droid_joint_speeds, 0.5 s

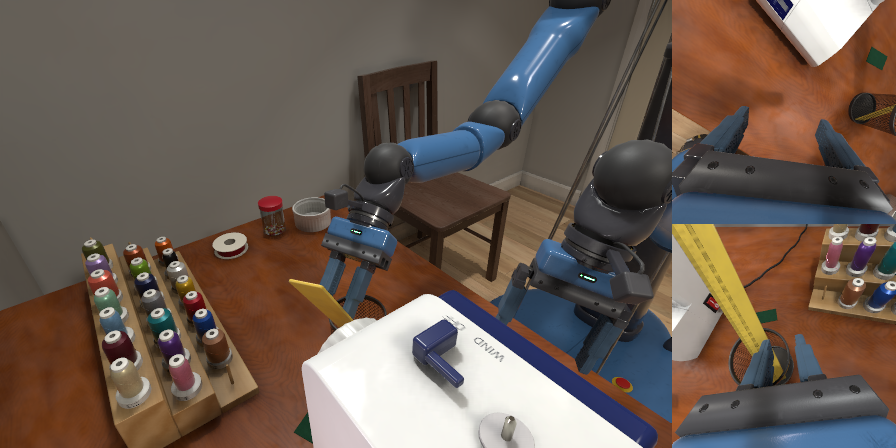R joints -9 50 50 14 -54 161, 846 -53 849, 68 30 -67, 41 -91 0, 32. L joints -6 35 90 0 -104 -140, 674 156 846, 34 -4 -94, 52 -83 23, 94. Torso joints 520. Camera 1064 313 1251, -45 -72 -53, -83 55 -6

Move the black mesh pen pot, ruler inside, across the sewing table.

[0.00, 0.00, 0.00, 0.00, 0.00, 0.00, 1.00, 0.00, 0.00, 0.00, 0.00, 0.00, 0.00, 0.00, 0.000]
